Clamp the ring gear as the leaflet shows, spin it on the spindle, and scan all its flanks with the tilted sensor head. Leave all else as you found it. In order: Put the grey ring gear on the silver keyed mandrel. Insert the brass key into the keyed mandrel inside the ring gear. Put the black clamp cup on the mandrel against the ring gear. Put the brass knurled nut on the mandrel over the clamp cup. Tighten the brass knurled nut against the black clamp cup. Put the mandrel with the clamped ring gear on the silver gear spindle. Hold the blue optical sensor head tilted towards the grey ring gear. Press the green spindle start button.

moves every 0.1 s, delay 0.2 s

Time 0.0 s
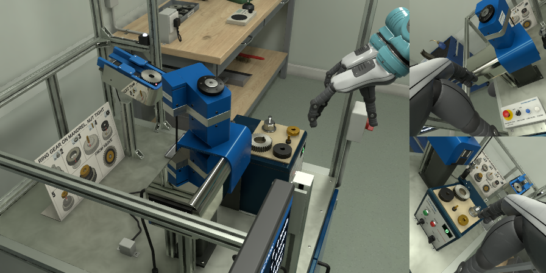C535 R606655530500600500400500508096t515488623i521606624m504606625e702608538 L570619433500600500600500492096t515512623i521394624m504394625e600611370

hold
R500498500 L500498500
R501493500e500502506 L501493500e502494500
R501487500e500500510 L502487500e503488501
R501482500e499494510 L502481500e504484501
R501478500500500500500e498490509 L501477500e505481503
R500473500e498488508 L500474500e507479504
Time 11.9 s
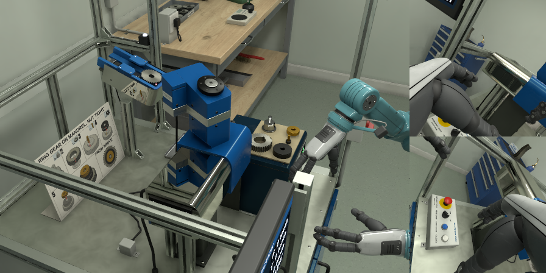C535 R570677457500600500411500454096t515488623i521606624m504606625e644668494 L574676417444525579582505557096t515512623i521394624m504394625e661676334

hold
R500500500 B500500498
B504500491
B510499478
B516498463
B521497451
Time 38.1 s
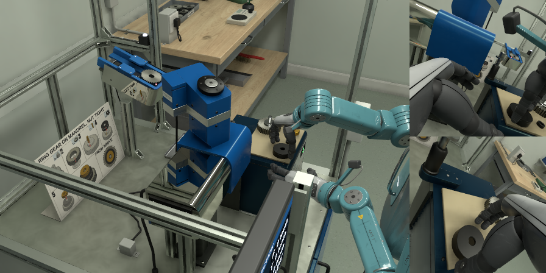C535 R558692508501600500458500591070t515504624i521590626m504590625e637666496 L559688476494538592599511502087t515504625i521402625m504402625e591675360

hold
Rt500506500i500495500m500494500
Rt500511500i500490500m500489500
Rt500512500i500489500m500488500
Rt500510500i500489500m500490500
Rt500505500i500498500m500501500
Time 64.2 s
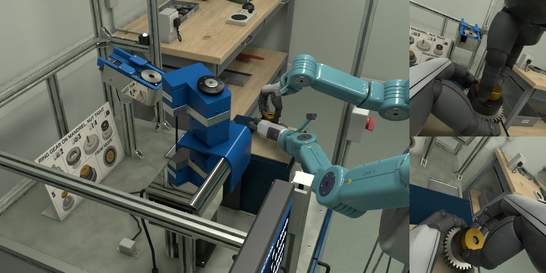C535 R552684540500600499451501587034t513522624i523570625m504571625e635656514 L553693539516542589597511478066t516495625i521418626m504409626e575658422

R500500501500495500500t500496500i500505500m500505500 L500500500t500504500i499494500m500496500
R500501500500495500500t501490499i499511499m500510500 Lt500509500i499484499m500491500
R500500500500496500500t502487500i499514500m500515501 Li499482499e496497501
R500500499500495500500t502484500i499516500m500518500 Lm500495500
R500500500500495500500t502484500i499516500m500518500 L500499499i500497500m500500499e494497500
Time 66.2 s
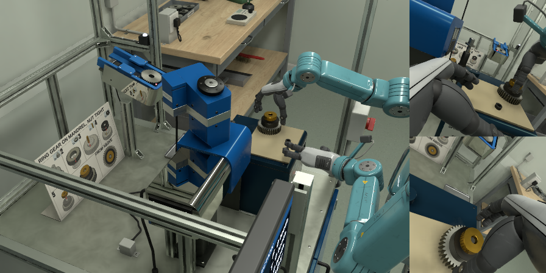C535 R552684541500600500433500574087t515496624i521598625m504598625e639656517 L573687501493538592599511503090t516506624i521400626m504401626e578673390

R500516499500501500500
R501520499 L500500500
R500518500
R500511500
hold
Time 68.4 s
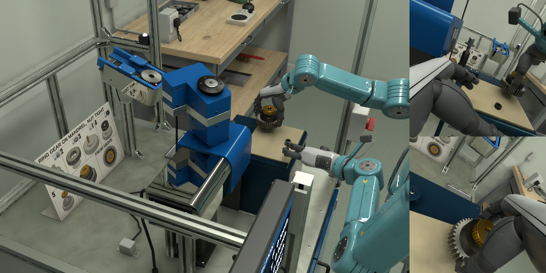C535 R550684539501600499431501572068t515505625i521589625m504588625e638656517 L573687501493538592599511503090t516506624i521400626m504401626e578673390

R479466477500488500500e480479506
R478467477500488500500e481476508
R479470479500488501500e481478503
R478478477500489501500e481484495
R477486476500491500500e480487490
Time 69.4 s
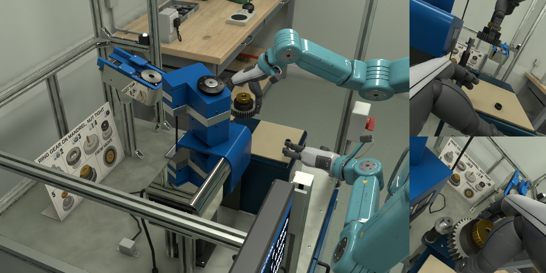C535 R527662516501600500409501542068t515505625i521589625m504588626e617639513 L573687501493538592599511503090t516506624i521400626m504401626e578673390

R491497490
hold
hold
hold
hold
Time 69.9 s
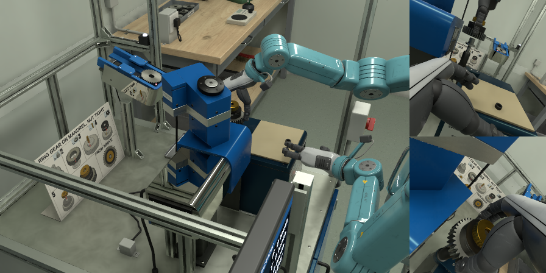C535 R519663508501600500406501533068t515505625i521589625m504588626e611636508 L573687501493538592599511503090t516506624i521400626m504401626e578673390

hold
hold
hold
R501497499
R502499499
R502501499
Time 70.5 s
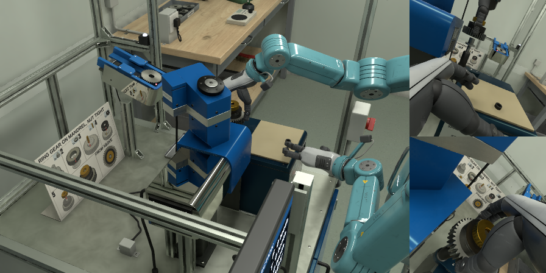C535 R519663508501600500406501533068t515505625i521589625m504588626e611636508 L573687501493538592599511503090t516506624i521400626m504401626e578673390

R501502499
R500502499
R500502500
R501503500
R501503499
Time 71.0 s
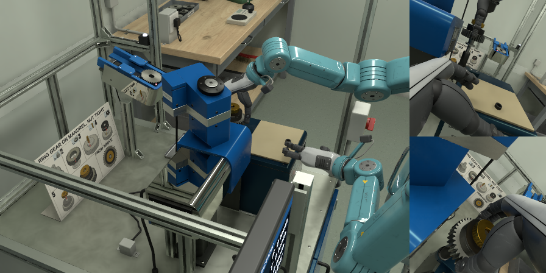C535 R520665508501600500406501533068t515505625i521589625m504588626e612637508 L573687501493538592599511503090t516506624i521400626m504401626e578673390

R500503499
R500502500
R500503499
R500502499
R500500499
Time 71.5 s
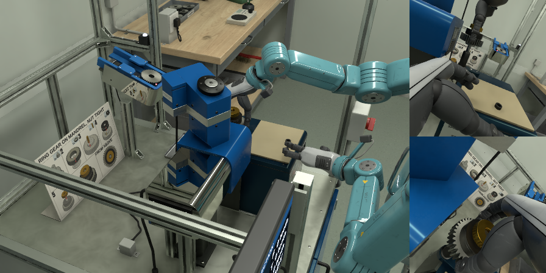C535 R520668508501600500406501533068t515505625i521589625m504588626e613638507 L573687501493538592599511503090t516506624i521400626m504401626e578673390

hold
hold
R501501500t500517499i500489500m500495499
Rt501500500i500500501m500499500
Rt500499500i500501500m500501500
Rt500498500i500501500m500501500
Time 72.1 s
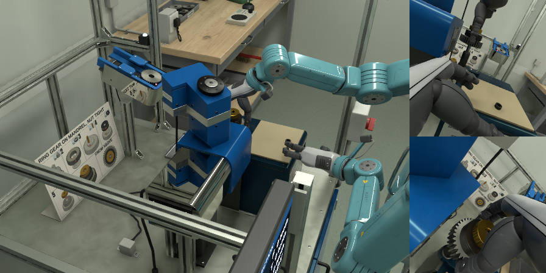C535 R520669508500600500406500533069t515505624i521589625m504588626e613639507 L573687501493538592599511503090t516506624i521400626m504401626e578673390

Rt500499500i500502500m500502500
Rt500498500i500502500m500503500
Rt500493500i500508500m500509500
Rt500488499i500509500m500513500
Rm500511500
Ri500505499
R500500500
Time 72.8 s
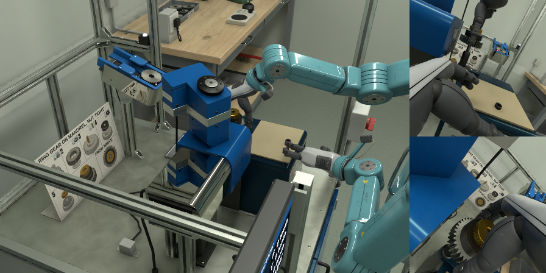C535 R520669508501600500406501533088t515496624i521599626m504598626e613639507 L573687501493538592599511503090t516506624i521400626m504401626e578673390

hold
hold
hold
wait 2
R500488500
R500466500
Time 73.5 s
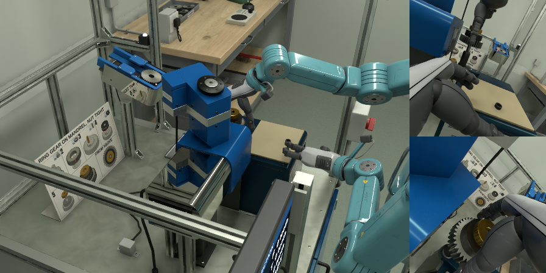C535 R520669508501600500406501533096t515490623i522604625m504604626e613639507 L573687501493538592599511503090t516506624i521400626m504401626e578673390

R501449499501499500500e491472513
R504445497502497499500e492468514
R508445496503496499500e492471510 L507508495
R510445494504494499500 L519523486
R511446494505494498500e494468508 L526532480t499500500
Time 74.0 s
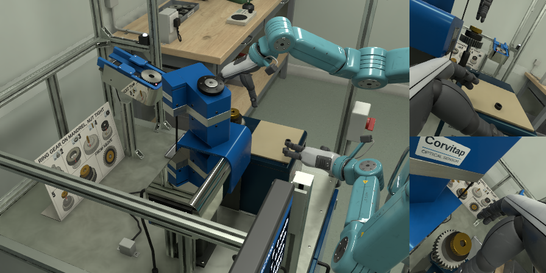C535 R522645507501600503405500530096t515490623i522604625m504604626e610627512 L574688500493538592599511503090t516506624i521400626m504401626e579673389

R511445494505494498500e496458512 L526533480500500501500
R510447495504494499500e499452514 L520529484498502504500
R509450495504494499500e502451512 L511522491494505508500
R505460491505492499500e501459505 L504517496491507512500
R498474486505488500500e498476497 L501514498490508513500
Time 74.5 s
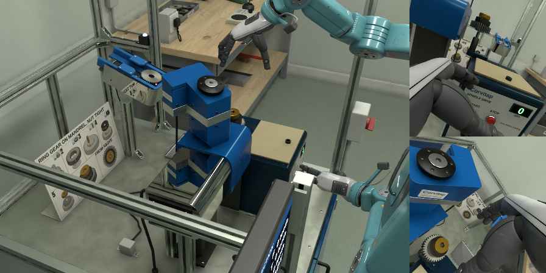C535 R527620504502599511402500520096t515490623i521604625m504604626e608611517 L585703492493539592599515501091t515506624i521400626m504401626e585676384

R491487481506484502500e495487493 L500513499490508513500
R487495479506482502500e495495491 L499512500490507513500
R486498479506482502500 L500513500490507513500
R486498479506482503500 L500512500490508513500
R486499479507482503500e494495490 L499513499490508513500
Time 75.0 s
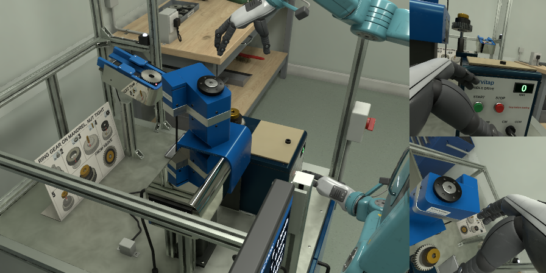C535 R524610496497598522400498494096t515490623i521604625m504604626e607598516 L585711491494553584591537483091t515506624i521400626m504401626e581675384

R486499479507482502500e497489492 L500513500491508513500
R486498479507482502500e498483493 L500512500491507513500
R486498479506482503500e498483492 L500512500490507513500e497499503
R487498480506483503500e498484490 L500513500490507513500e493497505
R487499480506483502500e496485487 L500513500490508513500
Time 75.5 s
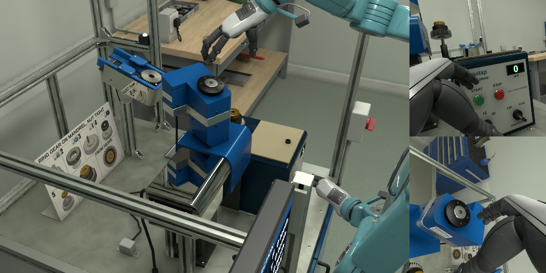C535 R515609484482593532409497458096t515490623i521604625m504604626e604591509 L585719490489566574574555462091t515506624i521400626m504401626e578674386

R486499479506482502500e495485484 L500513500490508512500
R486499479506482503500e496486484 L501513499490507512500
R490499484505486503500e496489487 L501513500491507513500
R495499493e499496494 L501513500490508513500
L501513500490508513500
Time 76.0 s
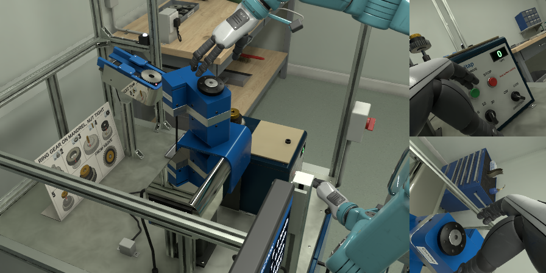C535 R508608474470589535425500434096t515490623i521604625m504604626e602585503 L585725490483574564556561444091t515506624i521400626m504401626e575673388

L501513500490508513500
L501510500493506510500
L500505500
L500501500499500501500
hold
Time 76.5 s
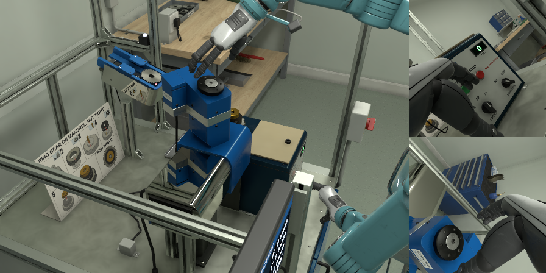C535 R507608473468588535427500432096t515490623i521604625m504604626e601584501 L585732489473579556534562429091t515506624i521400626m504401626e574672391

L500500500
hold
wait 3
R497510504
R495519506500499500500e499504503
R494523508e500503504
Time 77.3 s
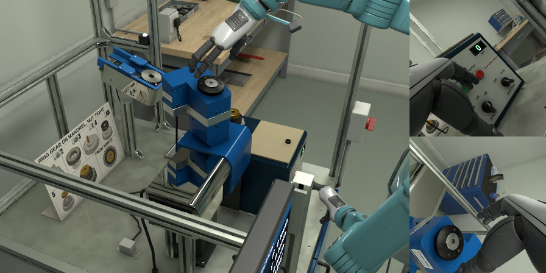C535 R507608474468588534427500432096t515490623i521604625m504604626e601584501 L585732489473579555535561429091t515506624i521400626m504401626e574672391

R494522508e501503504
R493523508
R492522508
R492522508
R493520508
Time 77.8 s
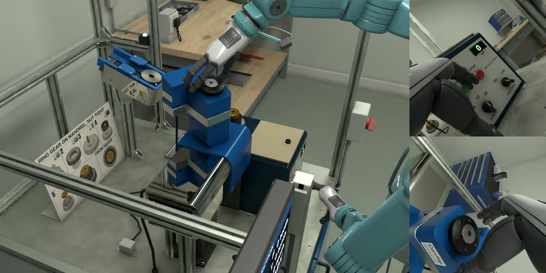C535 R503620478468588534428500431096t515490623i521604625m504604626e601587503 L585732489473579555535562429091t515506624i521400626m504401626e574672391

R495513505
hold
hold
hold
Rt500506501i500495501m500498500
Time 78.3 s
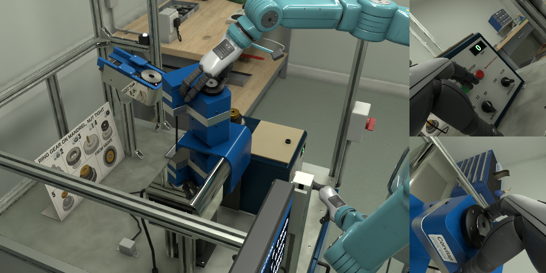C535 R501627480468588534428500431096t515490623i521604625m504604626e600592502 L585732489473579555535561429091t515506624i521400626m504401626e574672391

Rt500508501i500493501m500496500
Rt500508501
Rt500505500i500496500m500496500
Rt500504500i500497500m500496500
Rt500504500i500497500m500496500
Rt500505500i500497500m500496500
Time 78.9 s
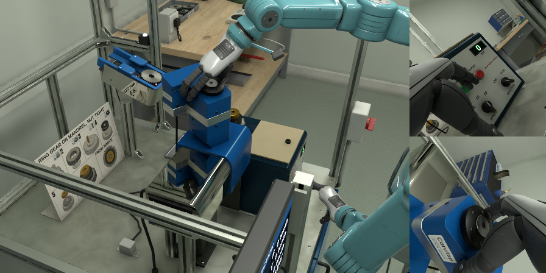C535 R501627480468588534428500431085t515499625i521596626m504600626e600592502 L585732489473579555535561429091t515506624i521400626m504401626e574672391

Rt501500500i500501500m500496500
Rt500499500m500496500
Rt500499500m500496500
Ri500501500m500495500
Rm500495500
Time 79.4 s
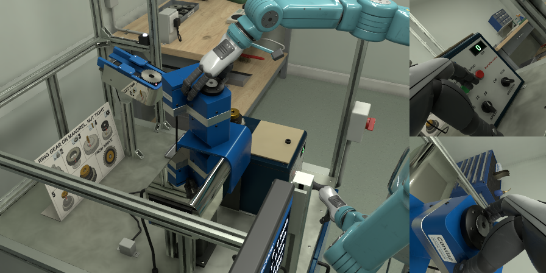C535 R501627480468588534428500431079t515500624i521596626m504593626e600592502 L585732489473579555535561429091t515506624i521400626m504401626e574672391

Ri500501500m500495500
Rt500512501i499494501m500497500
Rt501524500i499486501m500494499
Rt502534498i499480501m500490499
Rm500489498
Rt501532497i500483500m500488498
hold
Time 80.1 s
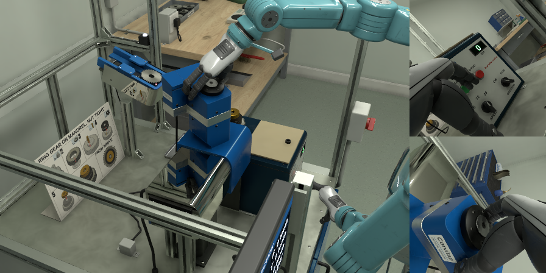C535 R501627480468588534428500431073t515503625i521592626m504590626e600592502 L585732489473579555535561429091t515506624i521400626m504401626e574672391

R500496500
R500492500
R500484500
R500478499
R501481499
R502487499
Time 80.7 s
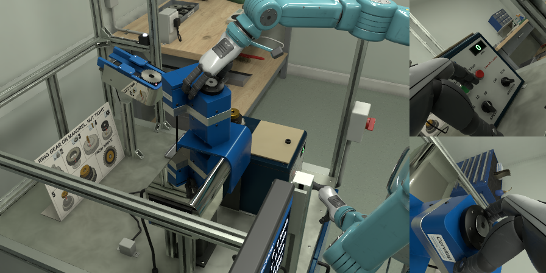C535 R500625481469589534428501431072t517503625i522591626m504590625e600591501 L585732490473579555535561429091t515506624i521400626m504401626e574672391

hold
hold
hold
hold
R502496498t498532496
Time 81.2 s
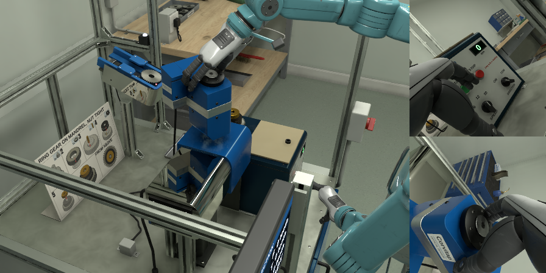C535 R501621481468588534428501431072t517503625i522591626m504590625e600589500 L585732489473579555535561429091t515506624i521400626m504401626e574672391

hold
R502495499
hold
hold
hold
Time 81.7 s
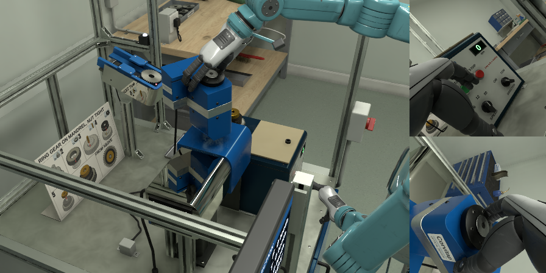C535 R501621480468588534428501431072t517503625i522591626m504590625e600589500 L585732489473579555535561429091t515506624i521400626m504401626e574672391

hold
hold
hold
R504496500504500499500t497531497m501488499 L493500503
R507495501508500497500 L485500506
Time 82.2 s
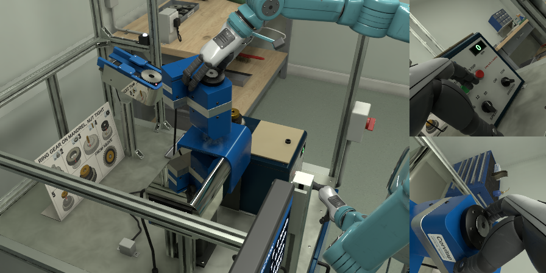C535 R501621480468588534428501431072t516503625i522591626m504590625e600589500 L585732489473579555535561429091t515506624i521400626m504401626e574672391

R509494502510500496500 L484499507500501500500
R510494502510500496500 L488499505
R510494502510500496500 L491500503
R509494502510500496500 L493500503
R509494502510500496500 L494500502
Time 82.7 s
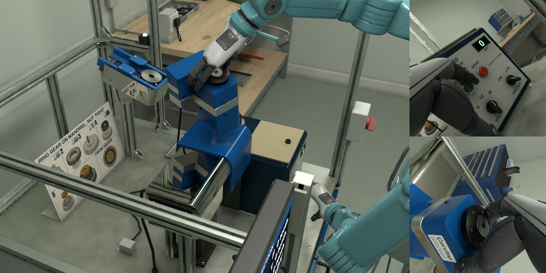C535 R504620482474584547428515432073t515503625i522592626m505590626e600586499 L579732492474579555534561429090t515506624i521400626m504401626e572671392

R509495502510500496500e501490494 L498500501
R509495502510500496500e501489493 L509500496
R508495502509500497500 L519499488501498500500m498497500
R506495501506500498500 L517492474505494499500
L509484462510490498500m500499500e502505470
